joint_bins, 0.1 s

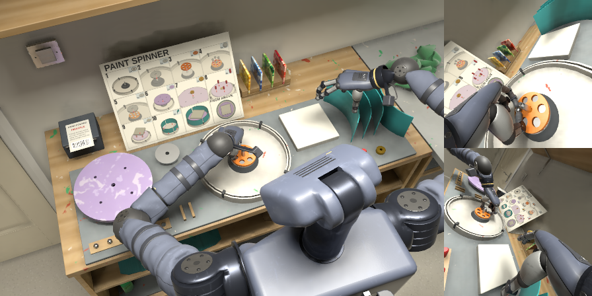R joints 70 75 -68 97 119 -52 -45, 541 -322 178, 15 20 -97, 57 78 25, 96, tips 15 -12 123, 24 105 124, 6 106 125, -10 40 66, -21 39 60. L joints 55 25 -67 102 36 -67 36, 553 -3 51, 7 -4 -100, -84 54 -8, 4, tips 18 -33 106, 19 -59 108, 6 -45 63, -10 -43 56, -22 -42 51. Torso joints 676. Base. Camera -208 246 1199, 56 -15 -82, -30 -95 -3

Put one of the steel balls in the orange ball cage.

128 128 128 128 128 128 128 255 128 128 128 128 128 128 128 128 128 128 128 128 128 128 128 128 128 128 128 128 128 128 2 128 130 129 128 126 130 128 128 128 128 128 128 128 128 128 128 128 128 128
